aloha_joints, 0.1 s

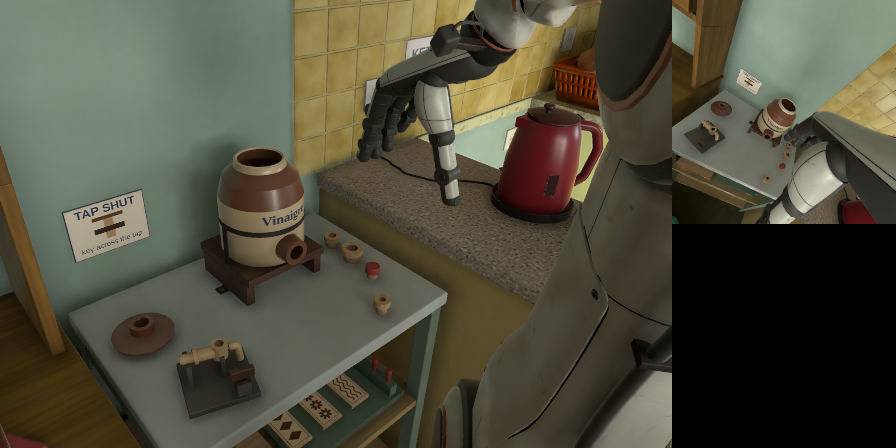R joints 46 -22 121 13 67 -76, 411 -204 397, 0 -1 -100, 100 0 0, 136, tips 21 -16 175, 30 148 177, 6 149 178, -18 150 173, -40 147 146. Torso joints 513. Base. Camera -47 271 699, 68 -53 -52, -60 -80 4
[0.806, -0.383, 2.119, 0.223, 1.167, -1.332, 1.00, 0.021, -0.016, 0.175, 0.030, 0.148, 0.177, 0.006, 0.149, 0.178, -0.018, 0.150, 0.173, -0.040, 0.147, 0.146, 0.513, 0.000, 0.000, 0.000]

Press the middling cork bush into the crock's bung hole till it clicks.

[0.808, -0.380, 2.117, 0.224, 1.171, -1.333, 1.00, 0.021, -0.015, 0.175, 0.030, 0.148, 0.177, 0.006, 0.149, 0.178, -0.018, 0.150, 0.173, -0.040, 0.147, 0.146, 0.513, 0.012, -0.044, -0.001]
